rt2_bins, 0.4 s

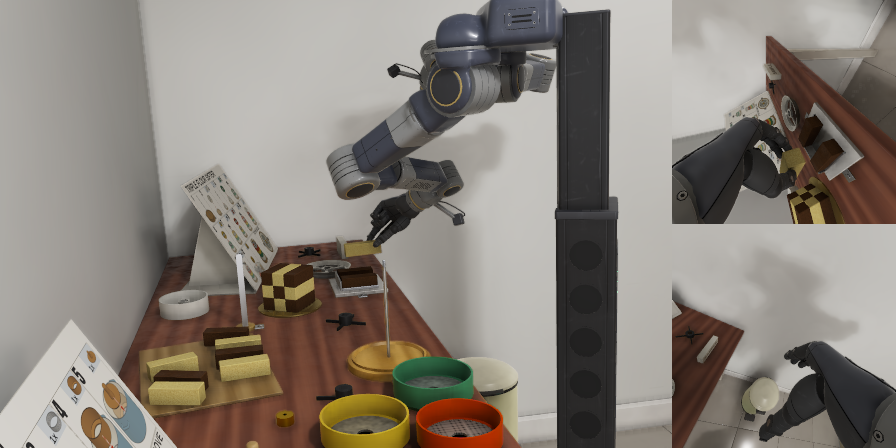R 319 -406 346, 12 5 -99, 29 -96 -2, 96, tips 15 -12 123, 21 106 124, 4 106 125, -13 107 122, -28 104 102. L 374 -139 119, 61 47 -64, -55 83 9, 23, tips 14 -27 124, 24 -65 125, 6 -66 125, -10 -42 59, -22 -40 54. Base. Camera -161 1474 515, 36 -91 -20, -93 -35 -7

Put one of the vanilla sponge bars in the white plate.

0 128 128 128 128 128 128 0 128 128 128 128 128 128 128 128 128 128 128 128 128 128 128 124 102 108 128 128 128 232 128 128 128 128 128 128 128 128 128 128 128 128 128 128 128 128 128 128
